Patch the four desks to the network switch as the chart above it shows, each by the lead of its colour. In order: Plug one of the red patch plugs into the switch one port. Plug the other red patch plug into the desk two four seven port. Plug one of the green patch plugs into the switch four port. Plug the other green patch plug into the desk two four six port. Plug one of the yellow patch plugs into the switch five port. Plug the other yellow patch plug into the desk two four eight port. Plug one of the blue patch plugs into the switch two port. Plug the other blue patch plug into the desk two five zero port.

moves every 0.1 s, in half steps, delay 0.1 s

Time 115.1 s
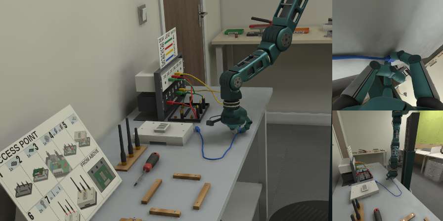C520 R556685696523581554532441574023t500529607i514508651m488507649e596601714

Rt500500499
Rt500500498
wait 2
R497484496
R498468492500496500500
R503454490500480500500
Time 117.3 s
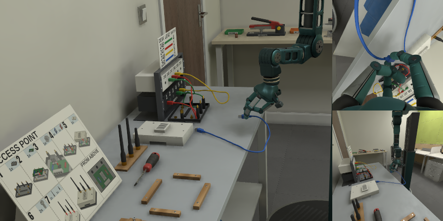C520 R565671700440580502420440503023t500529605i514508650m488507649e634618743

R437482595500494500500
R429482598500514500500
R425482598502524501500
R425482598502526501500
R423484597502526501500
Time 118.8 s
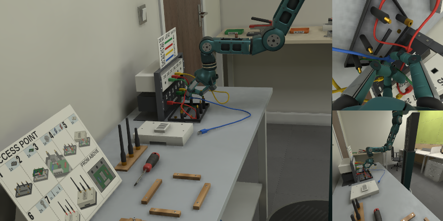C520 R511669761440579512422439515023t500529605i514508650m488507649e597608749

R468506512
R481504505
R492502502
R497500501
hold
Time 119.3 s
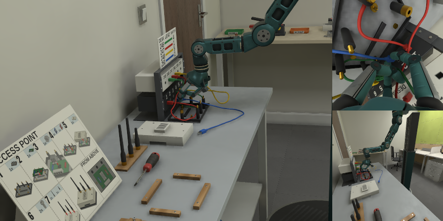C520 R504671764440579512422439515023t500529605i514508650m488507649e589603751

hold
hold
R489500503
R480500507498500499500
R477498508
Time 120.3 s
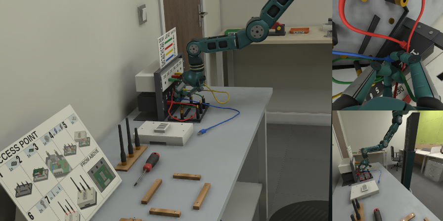C520 R499671766440579511422439515023t500529605i514508650m488507649e583599752

R494500503500504500500
R490500501500508500500
R488500498501510498500
R487498495501512498500
hold
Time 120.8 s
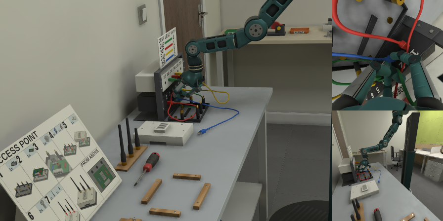C520 R498671765441580515423439520023t500529605i513508650m488507649e582598752

R492500498500504500500
hold
R493500501500500500500
hold
hold
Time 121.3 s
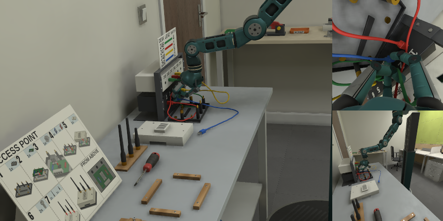C520 R498671765442580516423440522023t500529605i513508650m488507649e581597752

R487500502499502502500
R479500504499504502500
R470500508501504503500
R463498509
hold
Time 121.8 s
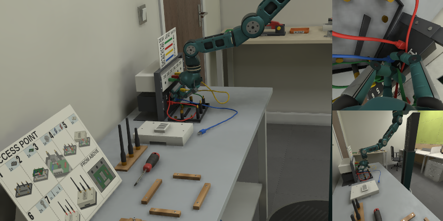C520 R496671766442579518425439524023t500530605i513508649m488507648e578595752

Rt500500502
R481496505
R490496501
R496496500t500499500
R500496500t500499499
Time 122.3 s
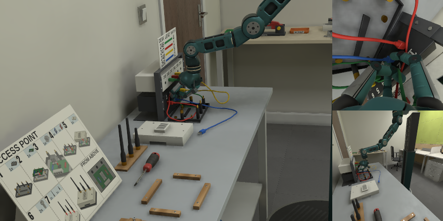C520 R496671765441579518425438524023t500530605i513508649m488507648e579595752

R500498500
hold
hold
Rt500500502i500500498m500500498
Ri509505498m491505498
hold
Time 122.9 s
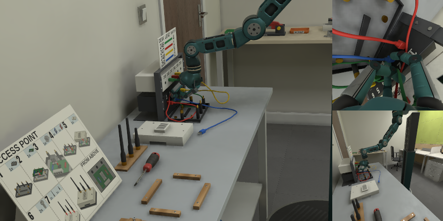C520 R496671765441579518425438524024t500529605i515508649m487507648e580597752

Rt500500502i509505498m491505498
Ri505503502m492504502
Rt500500499i501500504m497502505
Ri497498504m502499504
Ri497498503m503498503
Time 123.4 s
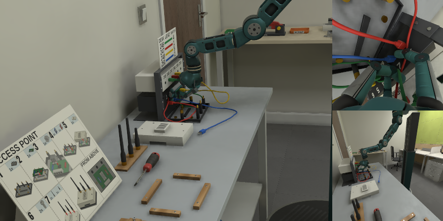C520 R496671765441578518425438524039t500529605i523513650m477513649e580597751

Rm502499502
Rt500500501
Rt500500502
Rm500500501
R501498498t500500502
R512494495
R528490491
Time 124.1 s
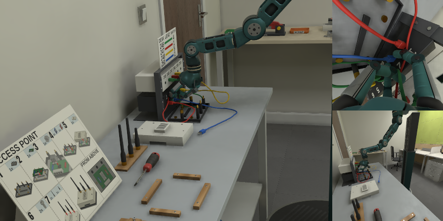C520 R496671765441579518425438524035t500530605i521512652m479512652e580597751

R554482482499496497500
R577470472501490498500
R594464463503484499500
R601462458502478501500
R593470453500470500500
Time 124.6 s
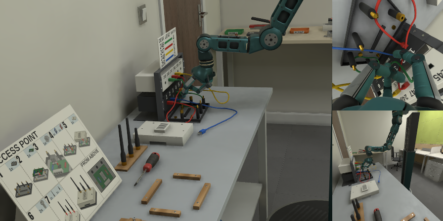C520 R512664759440579514423439518035t500530607i521512652m479512653e599609748

R554486466500478500500
R517498486
hold
hold
hold
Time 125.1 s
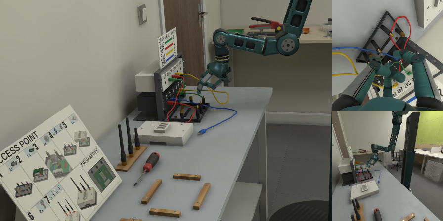C520 R525660752438579506422438507035t500530607i520512652m479512653e611614746

hold
R508500491500494500500
R512500479501486503500
R521502459500474504500
R528506442500462504500
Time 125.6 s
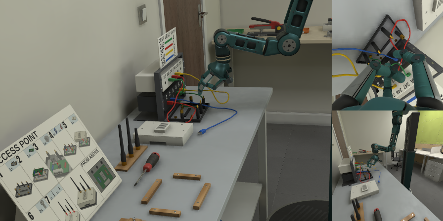C520 R526660750438578503422438503035t500530607i520512652m479512653e613615746

R520514431499452506500
R506522423498446508500
R496528422498446508500
R489530422496446507500
R486528428496450507500
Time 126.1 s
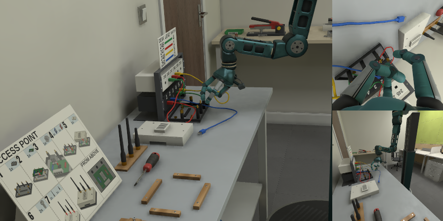C520 R529665730438574474432433471035t500529607i520512652m479512653e619616744

R489524439497456505500
R492520449496464503500
R493514459496472503500
R495512472498480503500
R496508482499488502500
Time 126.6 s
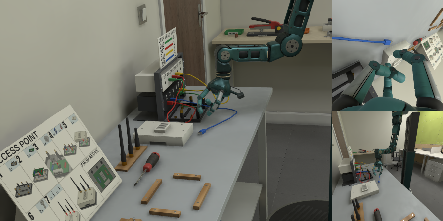C520 R527671714450571450450429450035t500530607i520512652m479512653e612614742

R497504489498494499500
R498502495500496500500
hold
hold
hold
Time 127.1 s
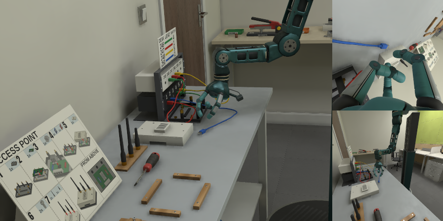C520 R526672711453570446455429447035t500530607i520512652m479512653e610614741

R497508496498504499500
R495520493498506499500
R492534489500510500500
R492544486499512502500
R492542489500510500500
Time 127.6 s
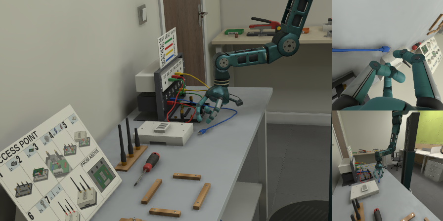C520 R525678709450570448451428450035t500530607i520512652m479512653e609613740

R493534492
R496524495
R498518499
R498512499
hold
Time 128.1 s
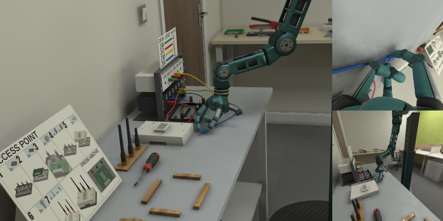C520 R523686707449570450450428452035t500530607i520512652m479512653e606612739

hold
R500500500
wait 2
Ri491495501m509495500
Ri482490491m518490492
Ri482489490m518489490
Ri482490489m518490489
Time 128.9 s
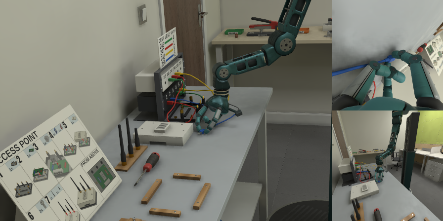C520 R523686707449570450450428452026t500529607i515508652m485509652e605612739

Ri482490488m518490488
hold
hold
hold
Rt500500499
hold
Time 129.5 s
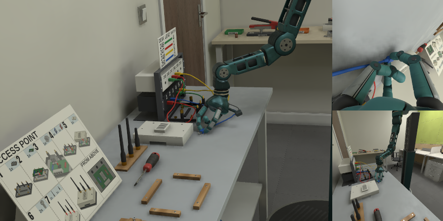C520 R523686707449570450450428452023t500530606i513507650m487507650e605612739

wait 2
R503486504
R507468508500502500500
R513446526499508502500
R522434547499514502500
R527436570500524500500
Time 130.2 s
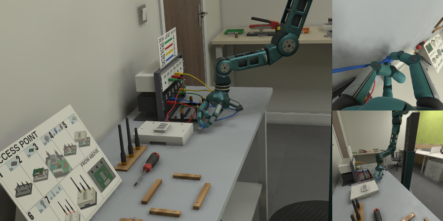C520 R525679710447569451449428453023t500529606i513507650m487507650e610614740

R529442587500532500500
R531448596499534502500
R531452596499536502500
R531454596500536500500
R530454597500536500500
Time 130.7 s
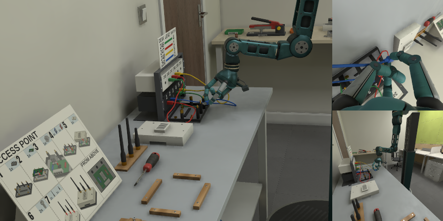C520 R533664733435569468438427469023t500530606i513507650m487507650e625617745

R528452596499536502500
R529452595499536502500
R529454595500536500500
R527454595500536500500
R525454594502536505500
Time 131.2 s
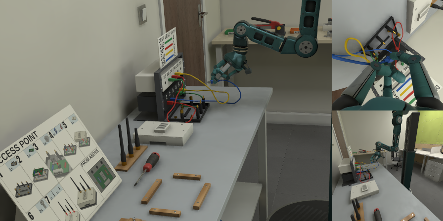C520 R541651760428568490432427492023t500529606i513507650m487507650e631617746

R523456593504536509500
R512464596504534509500
R491474598503534506500
R455498589499526497500
R423520576494518490500
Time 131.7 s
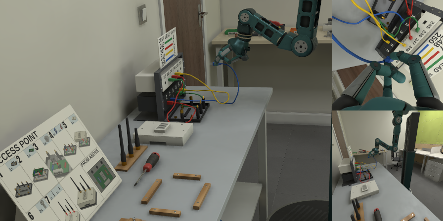C520 R545640787424564516438423512023t500530606i513507650m487507650e628617749

R412532558495512493500
R416534543
R431526528500502500500
R445516520500502500500
R460510514
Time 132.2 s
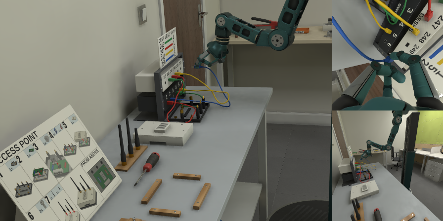C520 R524647803429568521436426521023t500529606i513507650m487507650e608611761

R472508509
R484504505
R492502502
hold
hold
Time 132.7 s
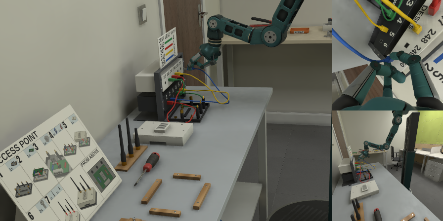C520 R517649805429568521436426522023t500530606i513507650m487507650e603608764

hold
R498500499
hold
R500500500
hold
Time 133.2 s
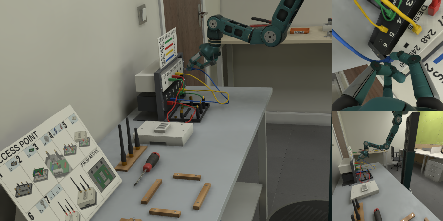C520 R517649805429567521436426522023t500529606i513507650m487507650e602608764

hold
hold
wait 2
R491498504499496497500
R482498508496494495500
R479498509
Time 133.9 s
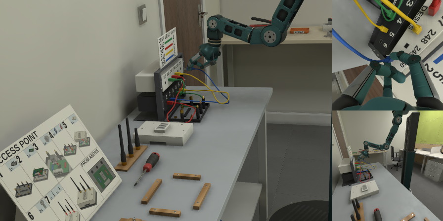C520 R516649805430568520435427521023t500530606i513507650m487507650e602608764

R483498506498498499500
R490500506
R497500505
R501500507
R499500506
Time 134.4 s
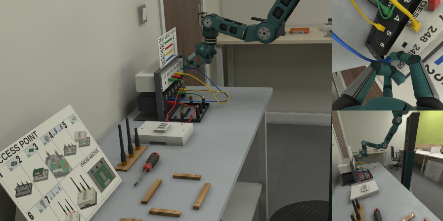C520 R512649807430569518434428521023t500530606i513507650m487507650e597605767

R495500502500504500500
R491498500500510500500
R490498497500512500500
R489500496502512501500
R490500497502508501500
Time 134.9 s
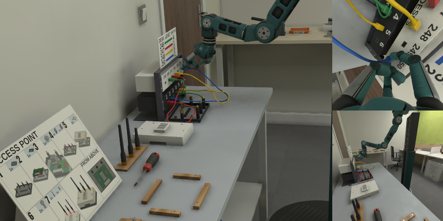C520 R511649807432570522435428525023t500530606i513507650m487507650e596605766

hold
hold
hold
R487500502501500503500
R481500505500500504500
R473500508500498504500
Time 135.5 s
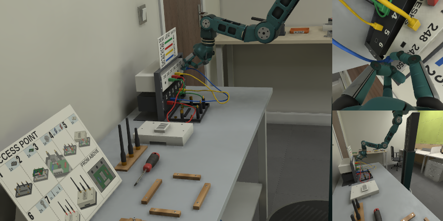C520 R510649807432569524436428526023t500530606i513507650m488507650e596605766

R467500509
R473500508
R476498505t500500501
R485498503
R493498501
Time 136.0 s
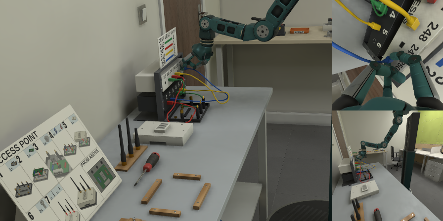C520 R509649807431568523437427526022t500529606i513507649m487507649e595604767

R498498499t500500499
R501498498t500500498
R501498498
hold
hold
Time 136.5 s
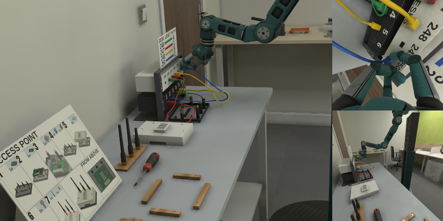C520 R509649807430568524437426526023t500530605i513507650m487507649e596605766

Rt500500501i500500498m501500497
Rt500500502i509505498m491505498
hold
Ri509505498m491505498
Ri506503502m493504502
Rt500500499i501501504m498501504
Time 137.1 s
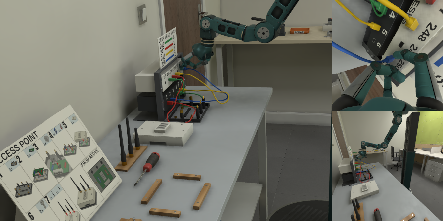C520 R509649807430567524438426526036t500529607i521512647m478512647e596604766

Rt500500498i497499503m503498503
Ri497498503m503498503
hold
Rt500500501
hold
Rt500500502
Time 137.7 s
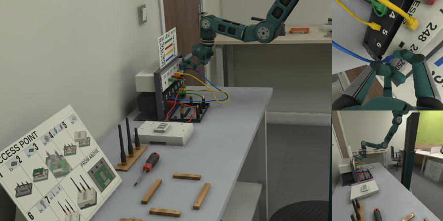C520 R509649807430568524437426526035t500530606i520512652m479512652e596605766

R503500499t500500501
R514496496
R528490491
R552482477
R574474459501500498500
R584474440502498497500
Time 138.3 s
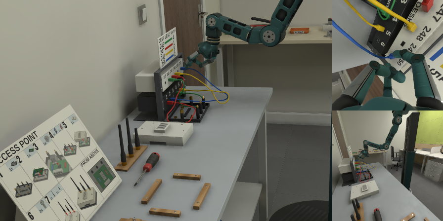C520 R518646803430568524437427526035t500530606i520512652m479512652e601608764

R586478424504496497500
R575496407504494500500
R559516395503494499500
R540532392499494493500
R524544392497494489500
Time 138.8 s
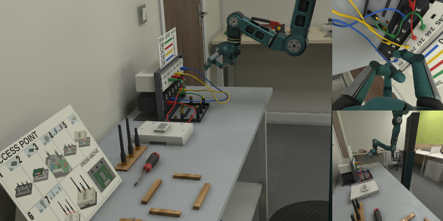C520 R537645779431569523435427521035t500530606i520512652m479512652e622616750

R513556395495494488500
R507564401496496491500
R498568421497496494500
R489568446
R481560473
